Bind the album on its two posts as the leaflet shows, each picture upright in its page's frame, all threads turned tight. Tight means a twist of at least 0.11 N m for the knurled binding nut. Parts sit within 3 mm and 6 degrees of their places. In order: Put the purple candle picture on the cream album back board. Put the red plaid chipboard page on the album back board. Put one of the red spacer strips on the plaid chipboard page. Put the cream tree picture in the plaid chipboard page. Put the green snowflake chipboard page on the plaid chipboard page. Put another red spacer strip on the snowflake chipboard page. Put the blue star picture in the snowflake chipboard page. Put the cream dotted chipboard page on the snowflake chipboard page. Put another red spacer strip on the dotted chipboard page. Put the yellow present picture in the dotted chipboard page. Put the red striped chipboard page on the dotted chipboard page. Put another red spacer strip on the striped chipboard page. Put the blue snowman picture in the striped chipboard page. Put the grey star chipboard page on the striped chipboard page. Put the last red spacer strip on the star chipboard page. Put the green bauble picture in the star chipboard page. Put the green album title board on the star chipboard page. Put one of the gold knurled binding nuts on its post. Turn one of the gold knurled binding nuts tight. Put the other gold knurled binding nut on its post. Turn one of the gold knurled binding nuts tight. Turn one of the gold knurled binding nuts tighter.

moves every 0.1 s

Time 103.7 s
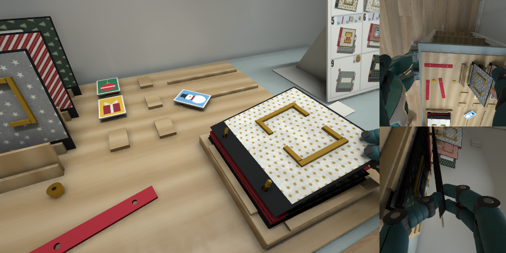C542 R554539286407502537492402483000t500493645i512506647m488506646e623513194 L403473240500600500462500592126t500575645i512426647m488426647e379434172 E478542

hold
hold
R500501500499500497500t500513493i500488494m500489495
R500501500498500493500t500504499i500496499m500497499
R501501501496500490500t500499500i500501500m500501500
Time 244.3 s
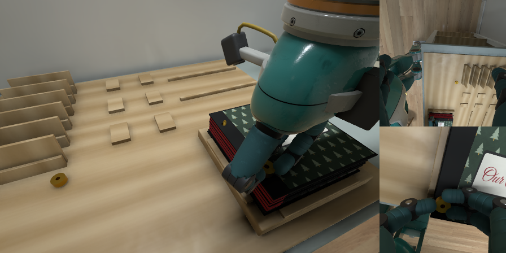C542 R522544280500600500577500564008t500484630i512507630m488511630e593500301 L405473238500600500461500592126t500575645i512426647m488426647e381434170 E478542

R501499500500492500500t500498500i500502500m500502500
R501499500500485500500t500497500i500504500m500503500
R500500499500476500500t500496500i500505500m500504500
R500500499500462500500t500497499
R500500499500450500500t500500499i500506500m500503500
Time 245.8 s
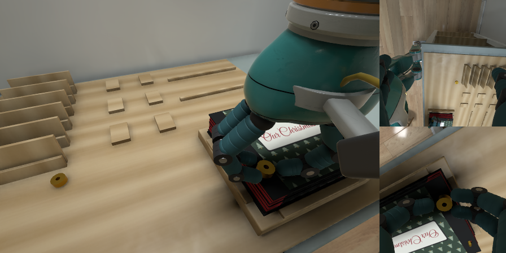C542 R523544279500600500400500493019t500481630i512517631m488517631e592482307 L405473238500600500461500592126t500575645i512426647m488426647e381434170 E478542

R500500501500443500500
R500500501500443500500
R500500501501443500500
R500499501501443500500
R500499501500443500500
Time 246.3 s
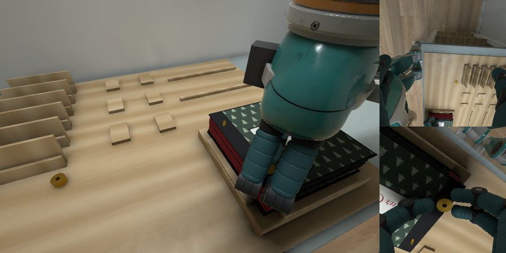C542 R523544280500600500458500409019t500481630i512517631m488517631e591476309 L405473238500600500461500592126t500575645i512426647m488426647e381434170 E478542

R500500500500443500500
R500500500500443500500
R500500500500443500500
R499500501500443500500
R499500500501443500500
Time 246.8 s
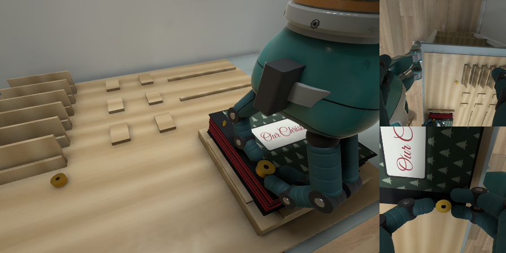C542 R523544280500600500559500420019t500481630i512517631m488517631e590471310 L405473238500600500461500592126t500575645i512426647m488426647e381434170 E478542

R499500500501443500500
R499500500500443500500
R500501499500443500500
R500501500500447500500
R500500500500467500500
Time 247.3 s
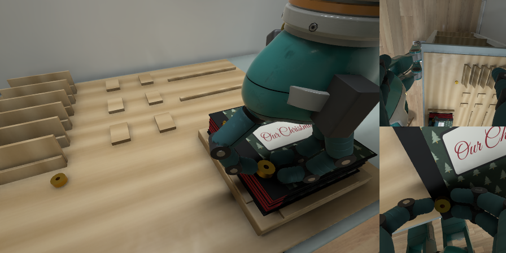C542 R522544280500600500599500511019t500481630i512517631m488517631e588467311 L405473238500600500461500592126t500575645i512426647m488426647e381434170 E478542

R500500500
R500500500500498500500
hold
hold
R499500500t500504500i500496500m500495500
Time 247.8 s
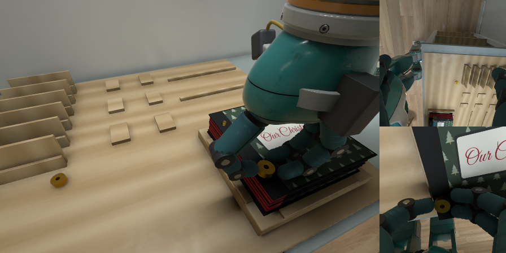C542 R522544280500600500598500522019t500482630i512517630m488517631e588466311 L405473238500600500461500592126t500575645i512426647m488426647e381434170 E478542

R499500500500501501500t500505500i500495500
Rt500505500i500495500m500494500
R500500500500501500500t500499500i500495500m500499500
Ri500495500m500500499
R500500500500501500500i500495500
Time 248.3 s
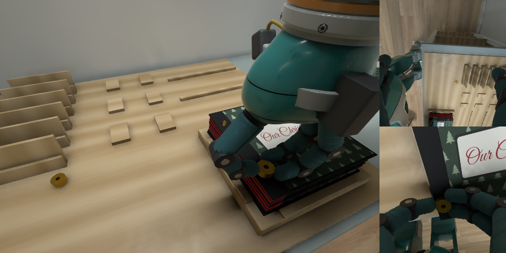C542 R522544280500600500598500520012t500483630i512510631m488514631e588467311 L405473238500600500461500592126t500575645i512426647m488426647e381434170 E478542

R500500500500504500500i500498500
R500500500500507500500t500504498i500499498m500497498
R500500500500514500500t500506497i500497498m500495498e499499501
R500500500500523500500t500504498i500498499m500496499
R500500500500537500500t500504498i500498499
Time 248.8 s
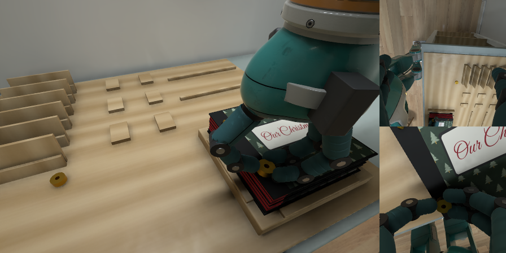C542 R522544280499600500600501491009t500485629i512509630m488513630e588467311 L405473238500600500461500592126t500575645i512426647m488426647e381434170 E478542

R500500500500550500500t500504498i500497498m500496498
R501500500499555500500t500505498m500495498
R501500500499556500500t500505497i500496497
R500500500500557500500t500506497m500495498
R500500500500557500500t500506496i500495497m500494497
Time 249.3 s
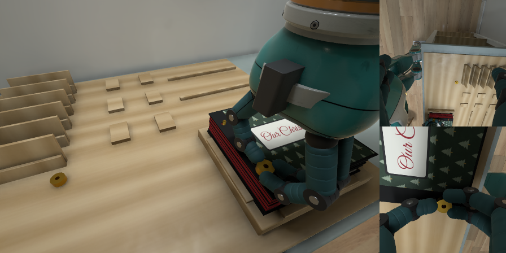C542 R522544280500600500543500410008t500486629i512508630m488512630e590472310 L405473238500600500461500592126t500575645i512426647m488426647e381434170 E478542

R501500500499557500500i500495498
R500500500499557500500
R500500500500557500500
R500500500500556500500e502507498
R500500500500556500500
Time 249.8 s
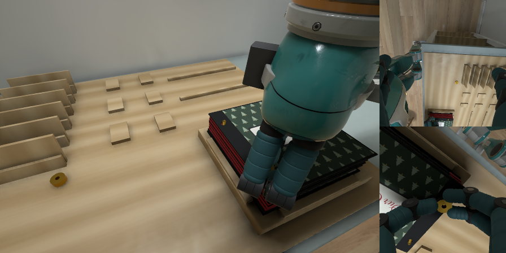C542 R523544279500600500443500418007t500486629i512508630m488512630e591477309 L405473238500600500461500592126t500575645i512426647m488426647e381434170 E478542

R500500500500557500500
R500500500499557500500
R500500501499557500500
R500500501500557500500
R499500501500557500500
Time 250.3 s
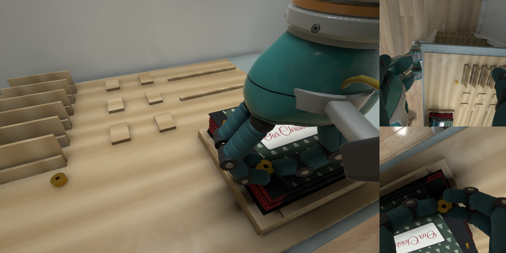C542 R522544279500600500401500511007t500486629i512508630m488512630e592484307 L405473238500600500461500592126t500575645i512426647m488426647e381434170 E478542

R499500501500557500500
R500500501500554500500
R500500501500541500500e502506498
R500500501499527500500
R500500501500520500500
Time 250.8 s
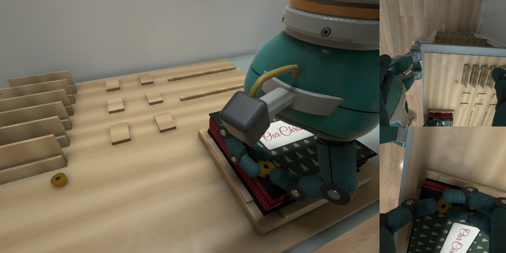C542 R522544279500600500436500577007t500485629i512508630m488511630e593489305 L405473238500600500461500592126t500575645i512426647m488426647e381434170 E478542

R501500501500519500500
R501500501500518500500
R501500501500521500500
R500500501500534500500
R500500501499548500500
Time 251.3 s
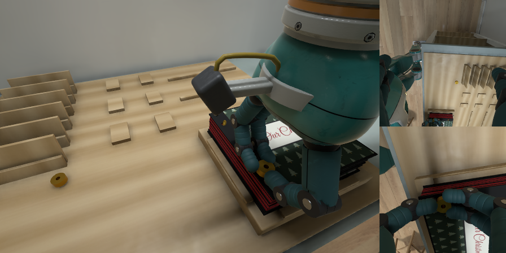C542 R522544279500600500482500598007t500485629i512508630m488511630e593492304 L405473238500600500461500592126t500575645i512426647m488426647e381434170 E478542

R501500501499555500500
R501500501500557500500
R501500501500557500500e500512494
R501500500500553500500
R501500500500533500500
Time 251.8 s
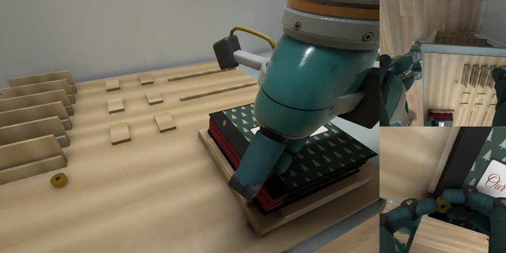C542 R522544280500600500573500569007t500485629i512508630m488511630e593499301 L405473238500600500461500592126t500575645i512426647m488426647e381434170 E478542

R500500500500512500500
hold
hold
R501499500499498500500t500505498i500497499m500496498
R501499500499497500500t500502499i500499499m500499499
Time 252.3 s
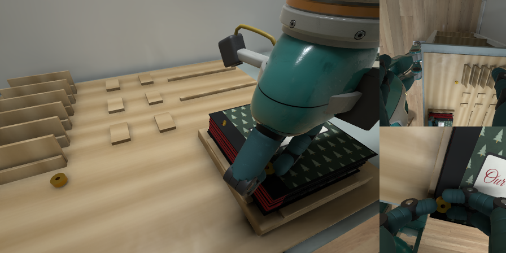C542 R522544280500600500575500566008t500485629i512508630m488511630e593500300 L405473238500600500461500592126t500575645i512426647m488426647e381434170 E478542

R500499500500496500500t500499500i500501500m500501500
R500499500500493500500t500498500i500502500m500502500
R500499500500486501500t500497500i500503500m500503500
R500499500500477501500t500496500i500504500m500504500
R500500499500463500500t500497499
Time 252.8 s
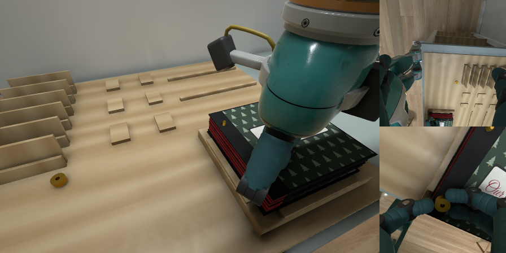C542 R522544280499600500553501585016t500480629i512512630m488515630e593498301 L405473238500600500461500592126t500575645i512426647m488426647e381434170 E478542

R500500499501450500500t500500499i500506500
R501500500501445500500t500501500m500502500
R501500500500444500500
R500500500500443500500
R500500499500443500500
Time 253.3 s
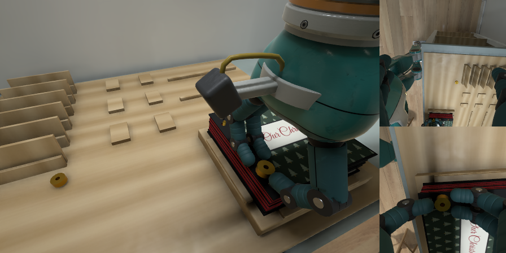C542 R522544279499600500453500589019t500481629i512517630m488517630e593491304 L405473238500600500461500592126t500575645i512426647m488426647e381434170 E478542

R500500500500443500500
R501500500500443500500
R501500500500444500500
R501499500501444500500
R500499500501443501500
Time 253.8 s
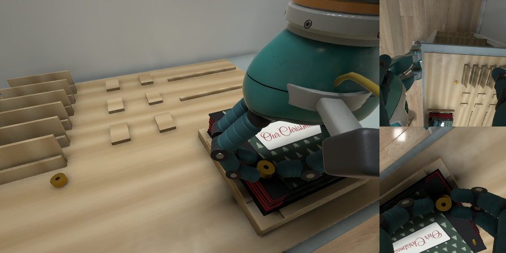C542 R523544279500600500400500502019t500481629i512517630m488517630e592485306 L405473238500600500461500592126t500575645i512426647m488426647e381434170 E478542

R500500501500443500500
R500500501500443500500
R500500501500443500500e498486504
R500500500501444500500
R500500501501444500500
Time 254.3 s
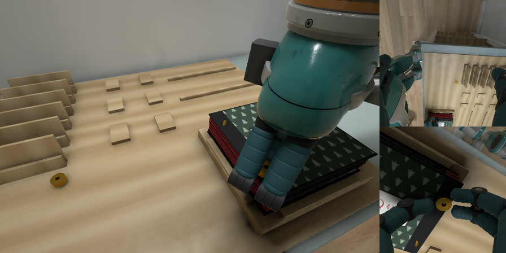C542 R523544279499600500449500414019t500481629i512517630m488517630e592478308 L405473238500600500461500592126t500575645i512426647m488426647e381434170 E478542

R500500501500443500500
R500500501500443500500
R500500500501443500500
R499500500501444500500
R499500500500444500500
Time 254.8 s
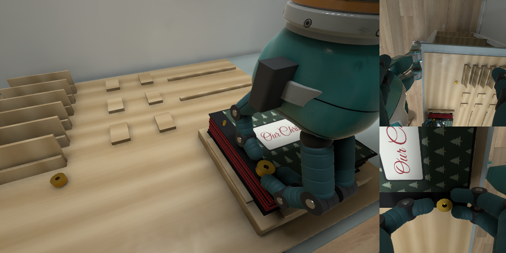C542 R522544280500600500551500414019t500481629i512517630m488517630e590473310 L405473238500600500461500592126t500575645i512426647m488426647e381434170 E478542

R500500500500443500500
R500500500500443500500
R499500500501443500500
R499500500501443500500
R499500499500447500500
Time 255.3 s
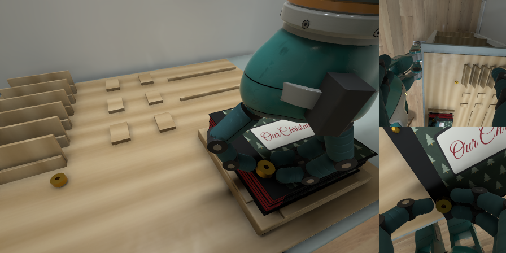C542 R522544280500600500600500502019t500481629i512517630m488517630e588468311 L405473238500600500461500592126t500575645i512426647m488426647e381434170 E478542

R500501499500467500500
hold
hold
hold
Rt500506500i500495500m500495500
R500499500
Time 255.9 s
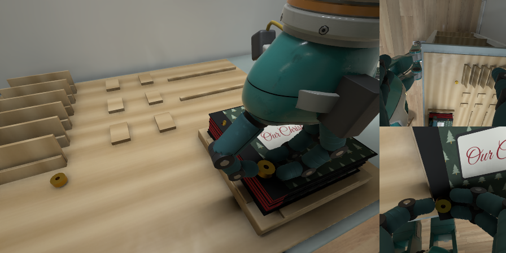C542 R522544280500600500598500521015t500484629i512515631m488515630e588467311 L405473238500600500461500592126t500575645i512426647m488426647e381434170 E478542

Rt500505500i500495500
R500500501500501500500t500499500i500495500
Ri500495500m500501500
R501500500500501500500i500495500
R500500500500504500500t500502499i500500499m500499499
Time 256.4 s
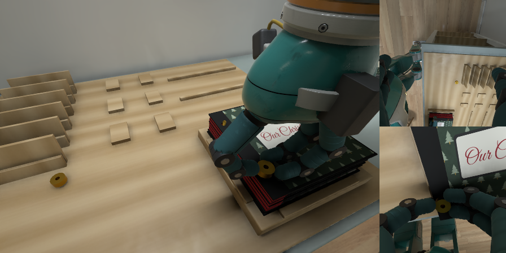C542 R522544280500600500598500519012t500483630i512509631m488515631e588467311 L405473238500600500461500592126t500575645i512426647m488426647e381434170 E478542

R500500500500507500500t500505497i500499498m500496498
R500500500500514500500t500506497
R500500500500523500500t500504498m500497499
R500500500499537500500t500504498i500498499m500497499
R501500500499549500500t500504498i500497499m500496499e504504498
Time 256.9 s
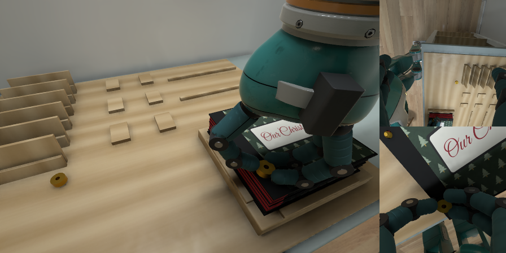C542 R522544280500600499596500473009t500485629i512509630m488513630e589469310 L405473238500600500461500592126t500575645i512426647m488426647e381434170 E478542

R501500500500555500500t500505498
R501499500500557500500t500505497i500497498m500495498
R501500500499557500500t500506497i500496498
R500500500499556500500
R500500500500556500500t500507497i500495498m500493497
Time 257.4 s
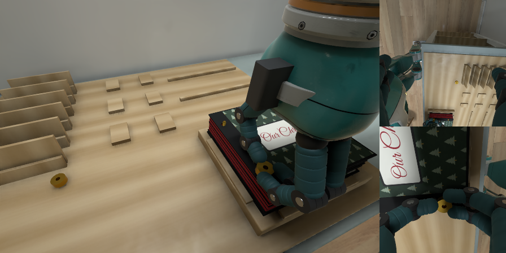C542 R523544280500600499524499403008t500486629i512509630m488513630e591473309 L405473238500600500461500592126t500575645i512426647m488426647e381434170 E478542

R500500500500557500500
R500500500500557500500
R500500500499557500500
R500500500499556500500
R499500500500556500500e500508499
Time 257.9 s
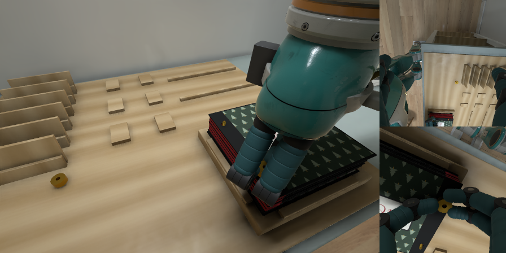C542 R523544279499600499427499432007t500487629i512509630m488513630e593479308 L405473238500600500461500592126t500575645i512426647m488426647e381434170 E478542

R499500500500557500500
R499500501499557500500
R500500501499557500500
R500500501500557499500
R499500501500557499500
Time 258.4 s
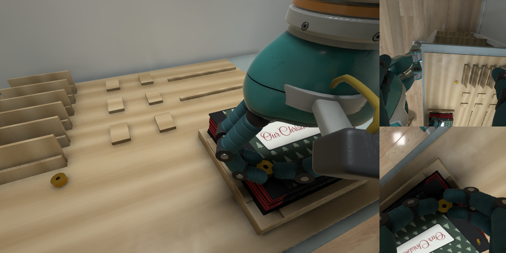C542 R523544279500600500405500531007t500486629i512509630m488512630e593485306 L405473238500600500461500592126t500575645i512426647m488426647e381434170 E478542

R499500502499557500500
R500500502500556500500
R500501502500556500500e501510497
R500501502500557500500
R500500502499557500500
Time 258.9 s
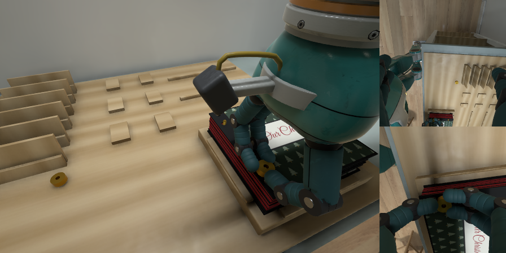C542 R522544279499600500481500598007t500486629i512509630m488512630e593492304 L405473238500600500461500592126t500575645i512426647m488426647e381434170 E478542

R501500502499557500500
R501501502500557499500
R501501501500557499500
R501500501499553500500
R501500501500533500500
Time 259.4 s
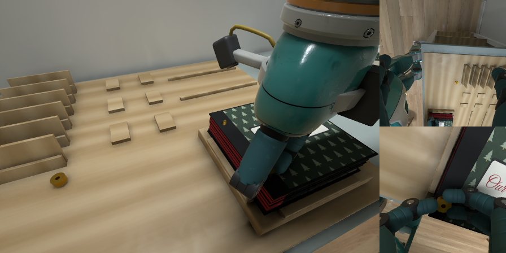C542 R522544280499600499572501569007t500486630i512508630m488512630e593500300 L405473238500600500461500592126t500575645i512426647m488426647e381434170 E478542

hold
R501500500500501500500
hold
Rt500506497i500496498m500496498
Rt500502499i500499499m500498499
R501500500500498500500t500499500i500501500m500501500
R501500500500495500500t500498500i500502500m500502500
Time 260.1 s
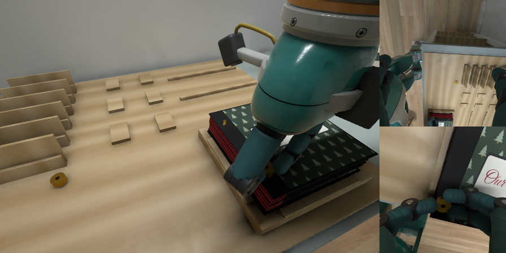C542 R522544280499600500574501567009t500485630i512509630m488512630e593501300 L405473238500600500461500592126t500575645i512426647m488426647e381434170 E478542

R501500500500492500500t500497500i500504500m500503500
R501500500500485500500t500496500i500504500m500505500
R500500500500477500500i500507500m500504500
R500500500500463500500t500498499e500486506
R500500499500450500500t500501499
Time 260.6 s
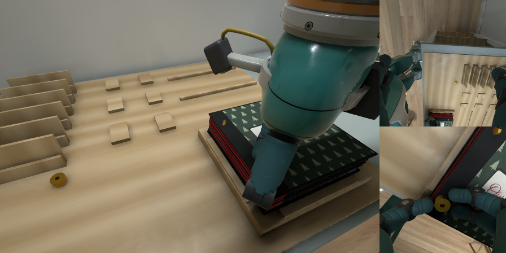C542 R522544280500600500544501590019t500480630i512516630m488517630e593497302 L405473238500600500461500592126t500575645i512426647m488426647e381434170 E478542

R500499499500445500500t500501500
R500500499500444500500
R500500500501444501500
R500500500500443501500
R501500500500443500500
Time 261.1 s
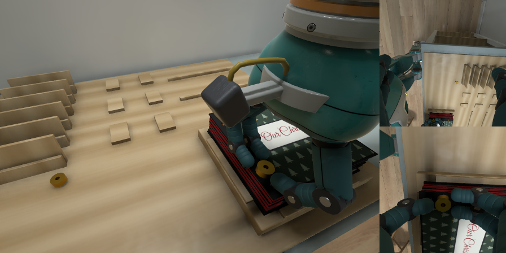C542 R522544279499600500444500583020t500481630i512517631m488517630e593490305 L405473238500600500461500592126t500575645i512426647m488426647e381434170 E478542

R501499501500444500500
R500500500500444500500
R500500500500443500500
R501500500501443500500
R501500500501444500500
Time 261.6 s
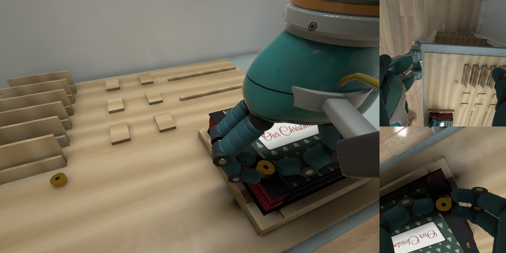C542 R523544279500600500400500491020t500481630i512517631m488517630e592483307 L405473238500600500461500592126t500575645i512426647m488426647e381434170 E478542

R500500501500444500500
R500500501500444500500
R500500501500444500500
R500500500500443500500
R500499501500443500500
